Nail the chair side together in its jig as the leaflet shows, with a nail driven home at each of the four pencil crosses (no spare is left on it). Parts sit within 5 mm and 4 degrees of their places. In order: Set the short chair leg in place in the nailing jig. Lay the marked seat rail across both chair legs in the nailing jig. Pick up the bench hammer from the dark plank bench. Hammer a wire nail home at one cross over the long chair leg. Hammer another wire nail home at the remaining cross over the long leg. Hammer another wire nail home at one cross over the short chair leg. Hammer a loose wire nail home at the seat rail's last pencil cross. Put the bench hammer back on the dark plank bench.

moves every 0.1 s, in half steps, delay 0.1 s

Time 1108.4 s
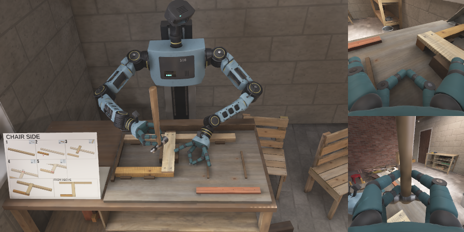C538 R465714481577499436436499423016t519484630i519516631m481517630r481483630e389724585 L501762492450544425416498554112t519591616i519409617m481494629r481507630e588730581

L507502514500494500500r500496499e499516510
L507502514500494500500m500502500r500498499e497522513
L505500512500494500500e495524515
L505498510r500498499e495522512
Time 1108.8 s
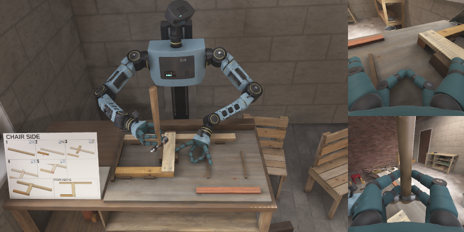C538 R465714481577499436436499423016t519484630i519516631m481517630r481483630e389724585 L503762494453543423414498551112t519591616i519409617m481494629r481507630e589732584

L502496507m500502499e495514506
L502494504
L498490499
L497488495
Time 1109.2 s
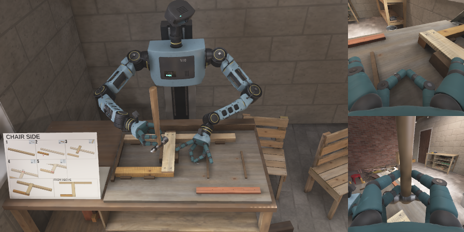C538 R465714481577499436436499423016t519484630i519516631m481517630r481483630e389724585 L503762495455544422413498550112t519591616i519409617m481494630r481507630e589735585

L492486488
L490486484
L490486484
L490488487
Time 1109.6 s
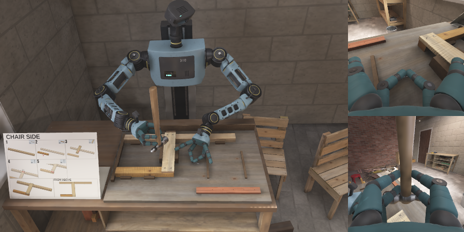C538 R465714481577499436436499423016t519484630i519516631m481517630r481483630e389724585 L502760493455544422413498550112t519591616i519409617m481494630r481507630e587734584

hold
hold
hold
hold
L499498502e502482489
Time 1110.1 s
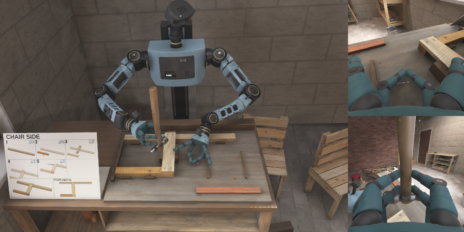C538 R465714481577499436436499423016t519484630i519516631m481517630r481483630e389724585 L501759491455544422413498550112t519591616i519409617m481494630r481507630e586734582

Le506464481
Le510450477
Le510448477
hold
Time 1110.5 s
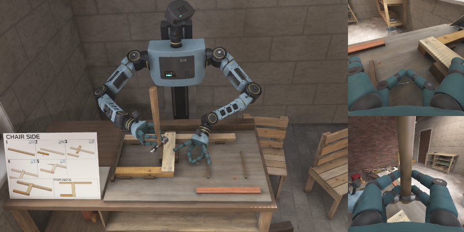C538 R465714481577499436436499423016t519484630i519516631m481517630r481483630e389724585 L501759491455543422413498550112t519591616i519409617m481494630r481507630e587727579

L502498504
hold
hold
hold
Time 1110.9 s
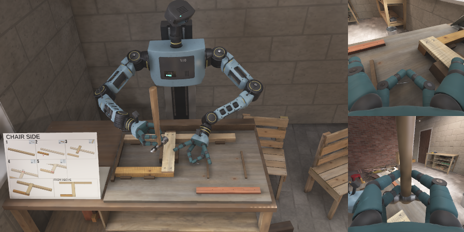C538 R465714481577499436436499423016t519484630i519516631m481517630r481483630e389724585 L501759491455544422413498550112t519591616i519409617m481494630r481507630e588725578

Lt500493506i500507505
Lt500482512i500513510
Ri501463477m501463476 Lt500482511i500512509
Ri501463477m501463476 Lt500483509i500515509
Ri501463477m501463476 Lt500471510i500515508
